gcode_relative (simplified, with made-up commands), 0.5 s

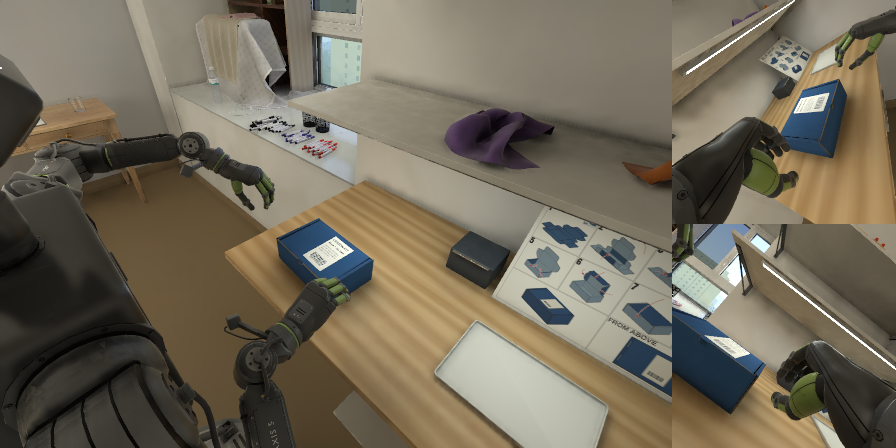R 406 -78 967, 76 10 -65, 64 9 76, 22, tips 15 29 124, 21 65 125, 4 66 125, -13 66 121, -28 68 109. L 454 263 1023, 16 -19 -97, -61 75 -25, 31, tips 15 -24 125, 21 -69 126, 4 -70 125, -13 -70 122, -28 -72 109. Base. Camera 102 -405 1518, 55 56 -61, 72 -70 1

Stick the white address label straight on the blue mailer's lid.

T1 G91 G1 X6.0 Y-44.8 Z16.0 A-0.1 B1.8 C1.7 S21.9
T2 G91 G1 X-0.8 Y13.1 Z2.6 A-0.5 B-0.7 C0.7 S30.4
